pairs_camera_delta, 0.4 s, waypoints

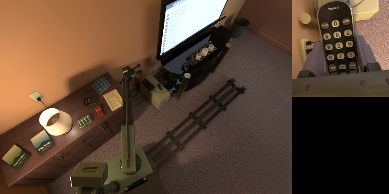R -102 -240 1625, 43 6 90, 66 67 -36, 51. Base. Camera 2093, 1 -47 -88

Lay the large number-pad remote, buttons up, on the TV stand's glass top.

position x=+109 y=-39 z=+22 rotation rx=+0.4 ry=+1.2 rz=+1.7 grip=-10 | base forward=+1 left=-1 turn_left=+0.0
